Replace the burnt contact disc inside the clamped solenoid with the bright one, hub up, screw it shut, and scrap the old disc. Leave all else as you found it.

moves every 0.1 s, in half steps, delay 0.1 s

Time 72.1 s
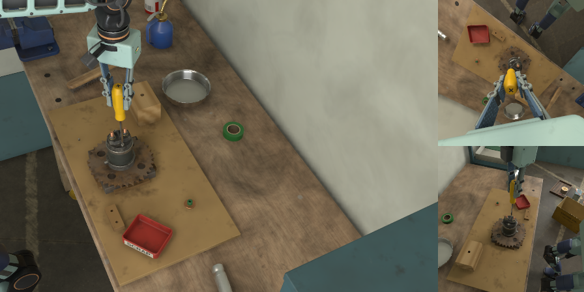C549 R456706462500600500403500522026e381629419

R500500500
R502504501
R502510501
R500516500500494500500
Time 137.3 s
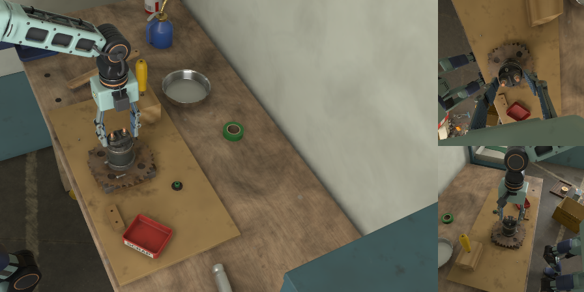C549 R453741467500600501588500548068e389632422

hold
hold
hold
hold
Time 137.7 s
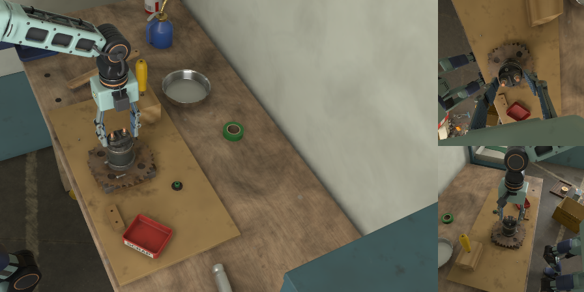C549 R453741467500600501588500548068e389632422

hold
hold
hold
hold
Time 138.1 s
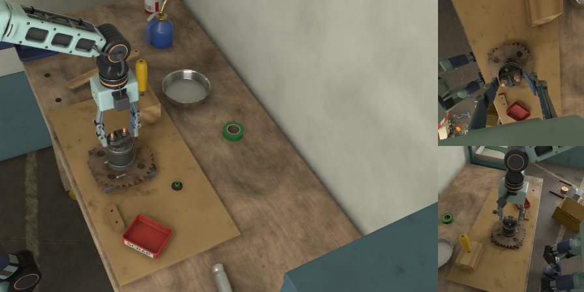C549 R453741467500600501588500548068e389632422

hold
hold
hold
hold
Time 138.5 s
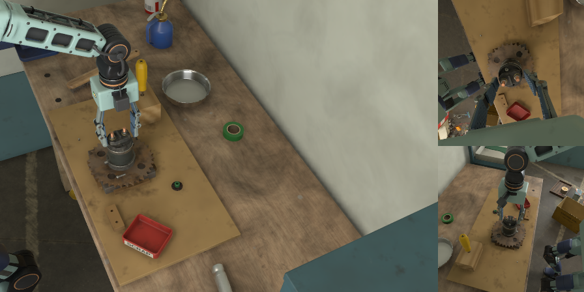C549 R453741467500600501588500548068e389632422

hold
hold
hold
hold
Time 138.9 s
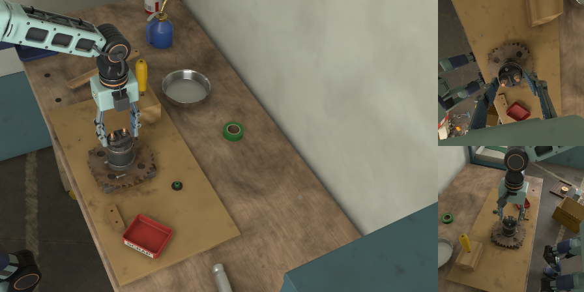C549 R453741467500600501588500548068e389632422

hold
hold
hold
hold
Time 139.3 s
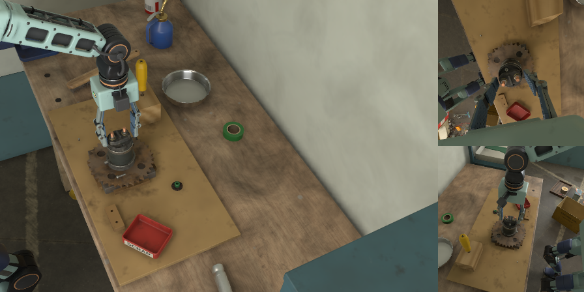C549 R453741467500600501588500548068e389632422

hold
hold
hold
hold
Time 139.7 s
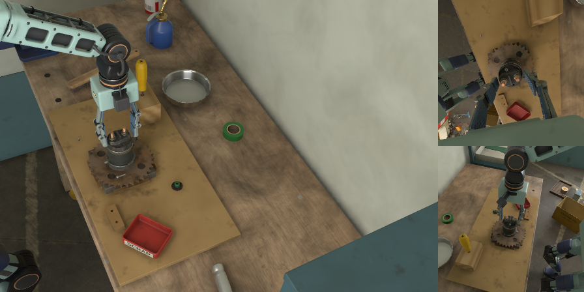C549 R453741467500600501588500548068e389632422

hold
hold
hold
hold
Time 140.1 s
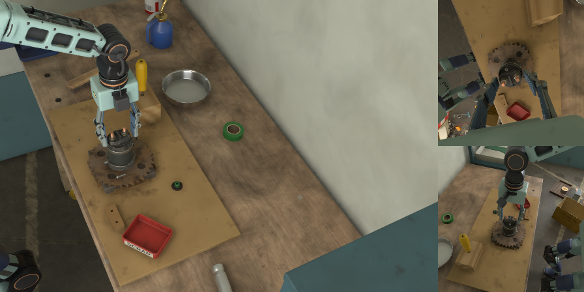C549 R453741467500600501588500548068e389632422

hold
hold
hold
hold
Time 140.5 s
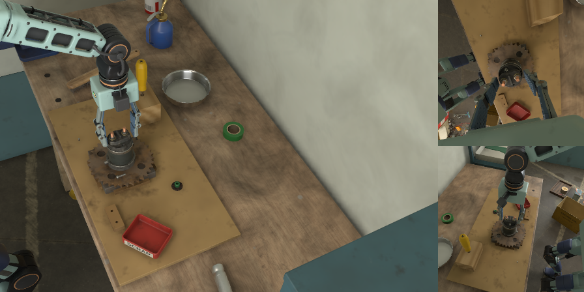C549 R453741467500600501588500548068e389632422

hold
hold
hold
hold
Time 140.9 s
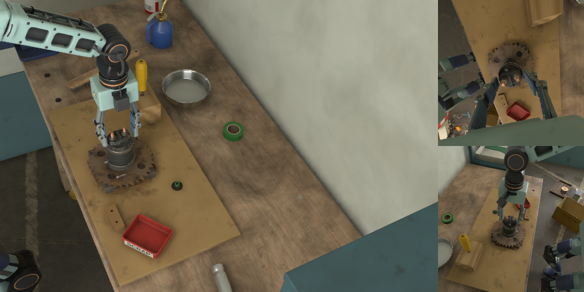C549 R453741467500600501588500548068e389632422

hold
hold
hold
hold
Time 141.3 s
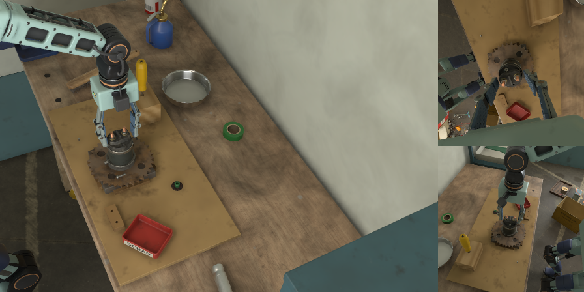C549 R453741467500600501588500548068e389632422

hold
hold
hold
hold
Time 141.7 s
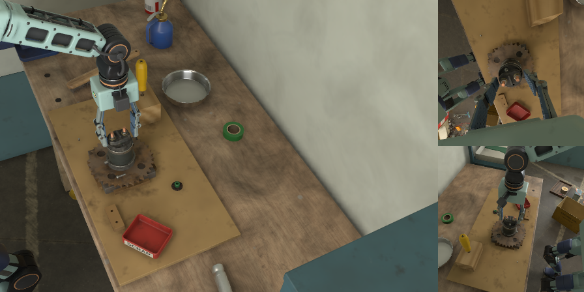C549 R453741467500600501588500548068e389632422

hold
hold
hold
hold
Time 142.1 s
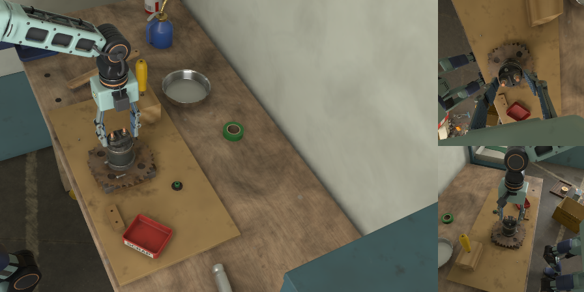C549 R453741467500600501588500548068e389632422

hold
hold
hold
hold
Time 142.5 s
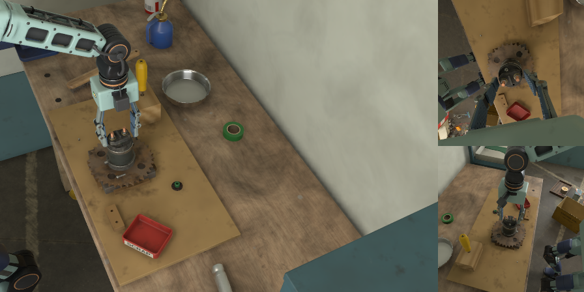C549 R453741467500600501588500548068e389632422

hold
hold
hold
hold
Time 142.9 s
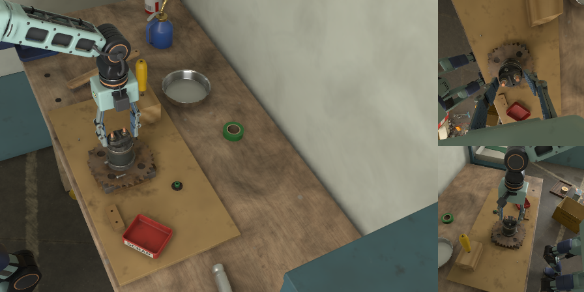C549 R453741467500600501588500548068e389632422

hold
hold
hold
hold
